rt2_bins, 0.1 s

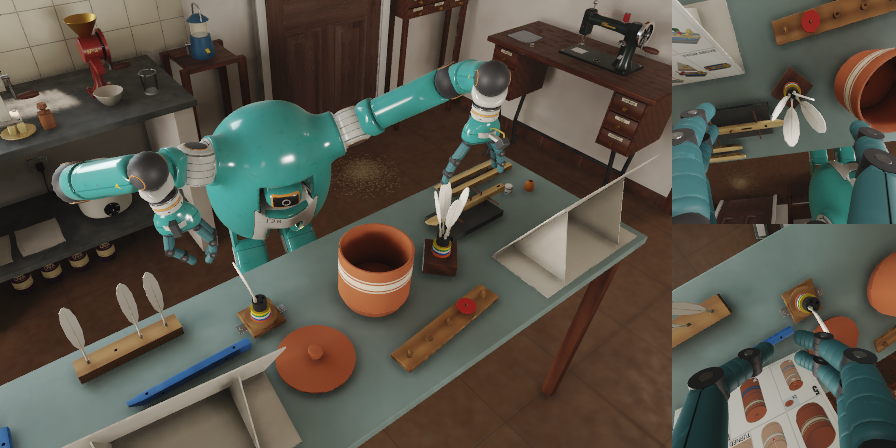R 459 -298 245, 4 23 -97, 21 95 24, 19, tips 0 -19 145, 12 17 147, -12 18 147. L 505 352 318, -1 0 -100, 0 -100 0, 126, tips 0 75 145, 12 -74 147, -12 -74 147. Base. Camera 1309 -354 1007, -70 31 -64, 40 92 0

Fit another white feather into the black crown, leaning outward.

0 121 112 125 125 128 103 216 128 128 128 128 128 128 128 128 128 128 128 128 128 128 128 0 128 128 128 128 128 128 128 128 128 128 128 128
